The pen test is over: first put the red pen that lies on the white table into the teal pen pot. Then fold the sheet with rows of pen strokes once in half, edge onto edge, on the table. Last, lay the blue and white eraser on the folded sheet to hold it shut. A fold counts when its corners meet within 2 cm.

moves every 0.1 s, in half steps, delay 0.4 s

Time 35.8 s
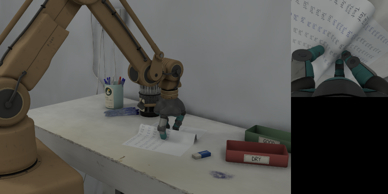C514 R524606551502600505546494589034t500453619i515509623m485509623e459487502

Rt500512500
Rt500511500
Rt500511500
R502512503t500504499i495497497m505497497
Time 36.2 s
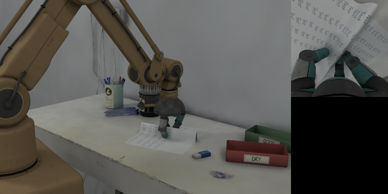C514 R524606551503600506546494589026t500464619i515508623m485508623e459487502

Rt500509494i481489486m519489486
Rt500515487i471483471m529483471
Rt500515487i473484470m528484470
R500506500t500510494i479488477m521488477
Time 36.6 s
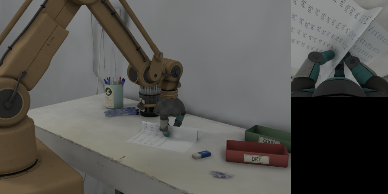C514 R524607551503600507546492589016t500477619i514508622m486508622e459487502

Rt500511494i475486470m525486470
Rt500512493i474485467m526485467
Rt500512492i473485466m527485466
Rt500512491i473485465m527484465
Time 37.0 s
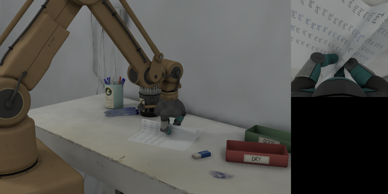C514 R524607551504600507546492589000t500486612i507504618m493504618e460487502

hold
Rt500513491
hold
R500496500
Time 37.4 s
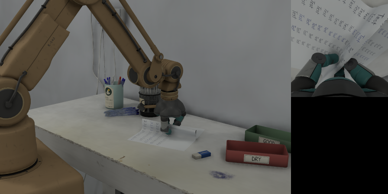C514 R524607551504600507546492589000t500487613i507504618m493504618e460487502

R500480500m527484464
R501458502503500498500
R502438503507500496500
R506426510517500490500
R511420519530500484500
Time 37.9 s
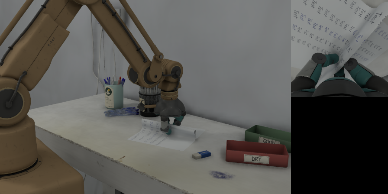C514 R524606551503600507546492589000t500487613i507504618m493504619e459486502

R512418523540500481500
R514416527545500478500
R509430518544500476500
R500452500540500478500
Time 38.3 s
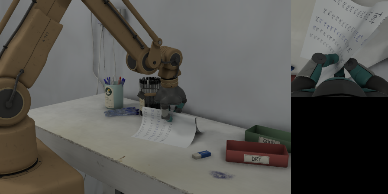C514 R526592554510598519545479587000t500487613i507504618m493504619e451479495

R490486480530500484500t500513490i473485464
R483520464516500492500
R479544457
R478554455498500501500
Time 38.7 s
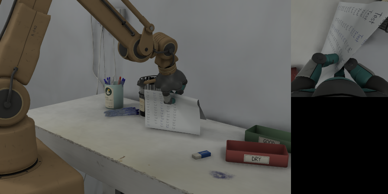C514 R527578557523586546539448576000t500487614i507504618m493504619e442473487

R477556458
R479556461495500503500
R481556465491500505500
R483556468489500504500
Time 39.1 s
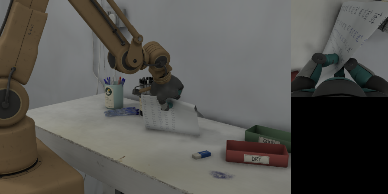C514 R523585549526581552537442572000t500487614i507504618m493504619e443473485

R486550473490500503500
R489540478491500505500
R493526485
R497512495497500502500
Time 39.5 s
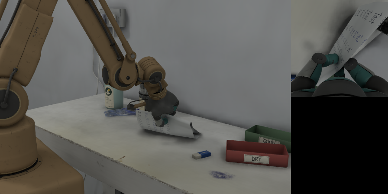C514 R520595542525584549538445574000t500487614i507504618m493504619e447475486

hold
hold
hold
Rt500510492i476486470m524486470
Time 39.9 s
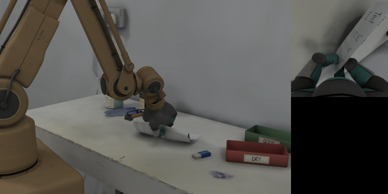C514 R518603538523586545540450577000t500487614i507504618m493504619e453478488

Rt500497500i490494488m511494487
Rt500483505i508505499m492504498
Rt500479506i522513501m478513501
Rt500477506i526515502m474515502
Rt500487502m479512502
Ri513507501m488507501
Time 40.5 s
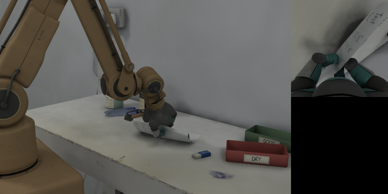C514 R518603538523587544540450577000t500486613i507504618m492504618e453478489

hold
hold
hold
R499496494495500503500
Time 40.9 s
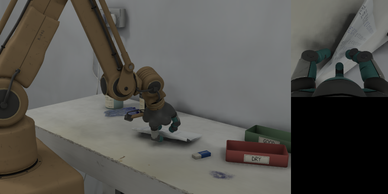C514 R518603538523587544540450577048t500463620i529517619m471517619e453478489

R494492487485500507500
R491490482477500512500
R488490479472500515500
R488490479468500517500
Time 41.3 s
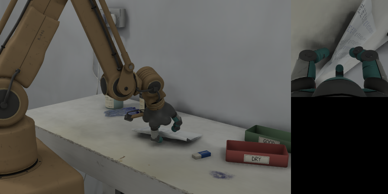C514 R518603538523587544540450577054t500462619i532519619m468519619e453478488

R489494481468500517500
R490498480466500518500
R491502482466500518500
R493510485473500514500
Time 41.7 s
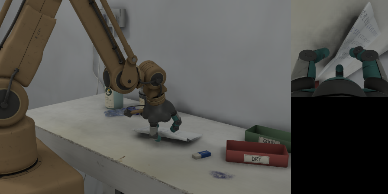C514 R516601534514595529543468584055t500462619i533519619m468519619e449476488

R495524491482500509500
R497532495489500504500
R499534498
R500524500498500501500
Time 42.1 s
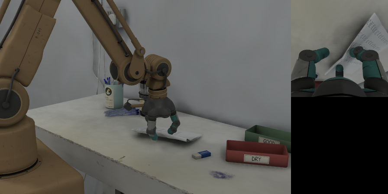C514 R514600531504600508545491589055t500462619i533519619m468519619e449477490

hold
hold
hold
Ri500500501
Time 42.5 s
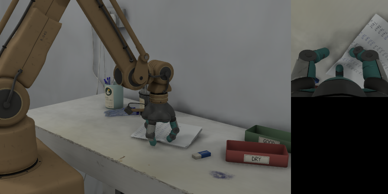C514 R513606529500600499546501589055t500462619i533519619m468519619e454480494

hold
Rm499501501
Ri501500501
hold
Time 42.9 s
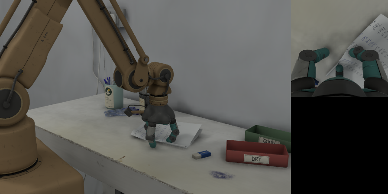C514 R513607529500600499546501589054t500462619i532519619m468519619e455481494

hold
hold
R502486499i501501501
R503464498500496500500m499501501
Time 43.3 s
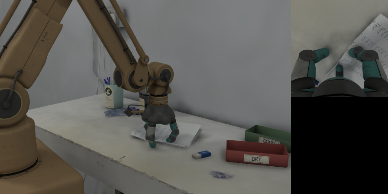C514 R513607529500600499546501589054t500462619i532519619m468519619e455481494

R514434489500486500500
R528418476500472500500
R551434457500452500500i500500499m501500499
R573462442502434499500
R585484435503424501500
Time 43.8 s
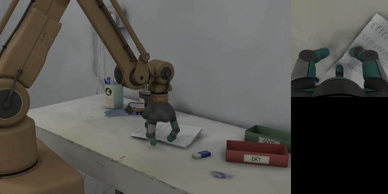C514 R514602529499600499544501590056t500462619i533519620m467519620e451478491

R585496435500424500500
R579510438500426500500
R573522442501432497500
R553530456501450497500
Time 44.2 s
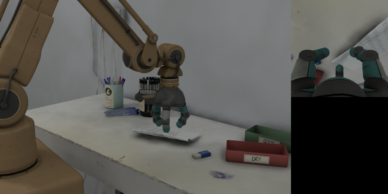C514 R523591521499600499515501599055t500462619i533519620m467519619e449476486

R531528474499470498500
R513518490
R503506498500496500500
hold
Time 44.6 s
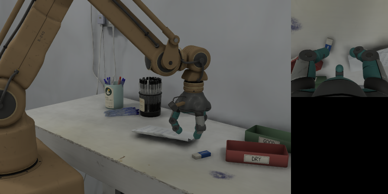C514 R540593509499600500463500593055t500462619i533519619m468519619e458480483

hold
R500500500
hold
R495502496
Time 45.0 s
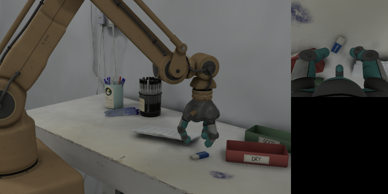C514 R544597505500600500451500587055t500462619i533519619m468519619e463483483

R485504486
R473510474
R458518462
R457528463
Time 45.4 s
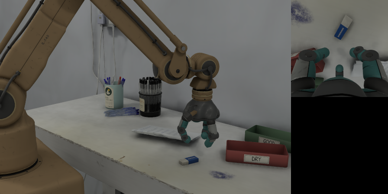C514 R544597505500600500450500587055t500462619i533519619m468519619e463483483

R472534477
R492538491
R499534498
R499522498
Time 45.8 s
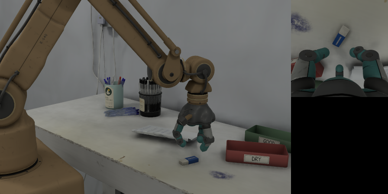C514 R537600499500600500451500587055t500462619i533519619m468519619e461481480

R500510500499500498500
hold
Rt500502500i496498499m504498499
R500504500t500506498i491495497m509495497
